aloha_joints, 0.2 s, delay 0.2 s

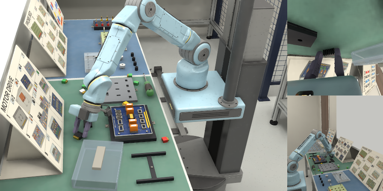R joints -26 46 16 91 -21 20 -5, 578 403 16, 31 35 -88, -75 66 0, 33. Torso joints 420. Base. Camera 562 1447 852, -16 -83 -54, -99 16 4
[-0.454, 0.805, 0.280, 1.584, -0.375, 0.353, -0.079, 0.46, 0.420, 0.000, 0.000, 0.000]

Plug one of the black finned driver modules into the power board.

[-0.454, 0.805, 0.280, 1.584, -0.375, 0.353, -0.079, 0.00, 0.420, 0.000, 0.000, 0.000]
